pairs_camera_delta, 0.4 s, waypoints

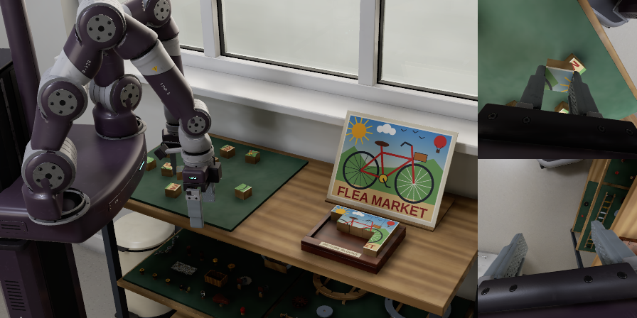R -79 111 1555, 6 88 47, 21 -47 86, 94. L -164 27 2037, 4 88 48, -99 9 -7, 35. Base. Camera 1085, -6 -88 -48

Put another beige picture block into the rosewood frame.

R: position x=+0 y=+0 z=+0 rotation rx=+0.0 ry=+0.0 rz=+0.0 | L: position x=+108 y=+24 z=-55 rotation rx=+1.8 ry=+33.6 rz=+18.1 grip=-8 | base forward=+0 left=+0 turn_left=+0.0
